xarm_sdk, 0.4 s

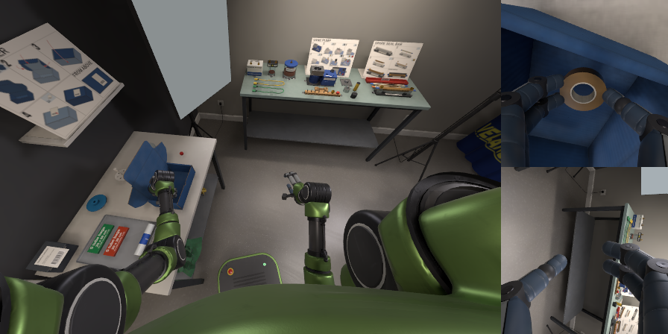R 440 -261 243, 83 9 -54, 54 6 84, 40, tips 0 -29 145, 12 28 147, -12 28 147. L 562 380 63, 10 0 -99, 5 100 1, 41, tips 0 29 145, 12 -30 147, -12 -30 146. Base. Camera 101 -12 951, 53 -10 -84, -18 -98 0
right.set_servo_cartesian([440.3, -260.6, 243.4, 123.0, 0.2, 96.1])
right.set_gripper_position(267)
right.move_thumb(0.0, -28.8, 145.4)
right.move_index(11.5, 27.8, 146.5)
right.move_middle(-11.5, 27.8, 146.5)
left.set_servo_cartesian([562.1, 380.2, 63.3, 179.5, 5.9, 177.2])
left.set_gripper_position(277)
left.move_thumb(0.0, 28.6, 144.6)
left.move_index(11.5, -29.6, 146.6)
left.move_middle(-11.5, -29.7, 146.3)
base.move(0.0, 0.0, 0.0)

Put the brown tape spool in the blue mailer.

right.set_gripper_position(268)
right.move_thumb(0.0, -29.2, 145.1)
right.move_index(11.5, 28.2, 146.6)
right.move_middle(-11.5, 28.2, 146.6)
left.set_servo_cartesian([563.0, 380.4, 25.8, 179.4, 6.0, 177.2])
left.set_gripper_position(178)
left.move_thumb(0.0, 8.4, 138.1)
left.move_index(11.5, -10.7, 141.6)
left.move_middle(-11.5, -11.0, 141.4)
